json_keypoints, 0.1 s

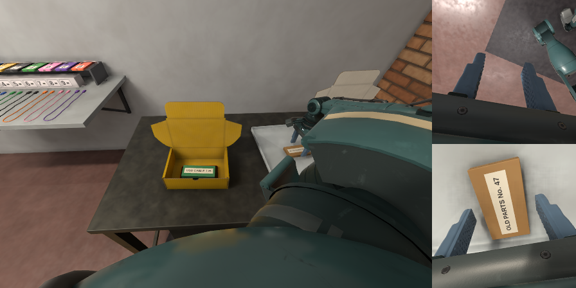R 201 -668 37, 0 1 -100, 85 -53 -1, 76. L 375 270 329, 0 1 -100, -71 -70 -1, 46. Base. Head -43 45. Camera 89 -56 549, 52 -49 -70, -68 -73 0
{"right": {"points": [201.3, -668.6, 157.0, 160.4, -642.4, 37.3, 241.2, -693.3, 36.7]}, "left": {"points": [374.4, 268.7, 449.4, 350.9, 246.2, 329.2, 398.2, 292.8, 329.6]}, "base": [0.0, 0.0, 0.000], "head": [-0.753, 0.779]}

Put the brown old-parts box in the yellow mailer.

{"right": {"points": [201.8, -667.8, 136.0, 161.1, -641.7, 16.2, 241.9, -692.6, 15.7]}, "left": {"points": [374.3, 268.7, 449.2, 350.7, 246.2, 329.0, 398.1, 292.8, 329.3]}, "base": [-0.1, -0.1, 0.000]}
